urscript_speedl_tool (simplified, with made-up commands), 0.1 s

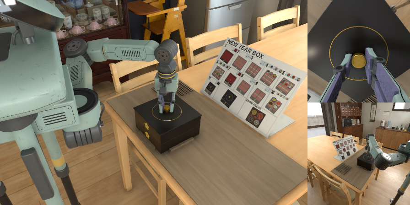R 31 673 863, 0 100 0, -98 0 22, 26. Base. Camera 1523, -2 60 80, 100 3 0

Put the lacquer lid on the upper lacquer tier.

speedl(in_tool([0.002, 0.000, 0.015, 0.00, 0.00, 0.00]), a=5)
rq_move(255)
set_base([0.000, 0.000, 0.00])
